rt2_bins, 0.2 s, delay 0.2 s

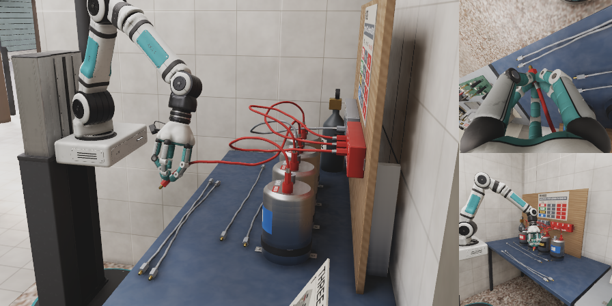R 447 -298 214, -12 -30 -94, 97 15 -18, 12, tips 0 -12 145, 11 -4 146, 9 11 146, -9 12 146, -12 -4 146. Base. Camera 868 -1380 635, -21 93 -29, 97 23 0

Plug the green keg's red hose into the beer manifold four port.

0 126 149 147 139 103 91 255 128 128 128 128 128 128 128 128 128 128 128 128 128 128 128 128 128 128
